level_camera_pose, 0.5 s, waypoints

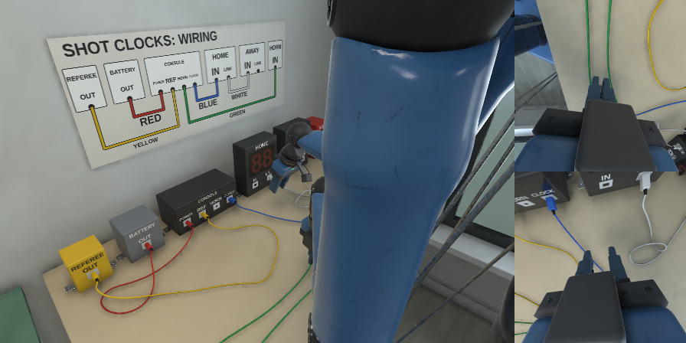R 55 529 833, -26 93 26, 71 0 71, 31. L 138 577 544, -4 100 7, -58 -8 81, 7. Base. Camera 640, -1 49 87, 100 3 0
R514632458474593526571500571031 L535644386496600507442492581007 B500500500

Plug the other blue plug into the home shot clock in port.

L510635404500593537498463593000
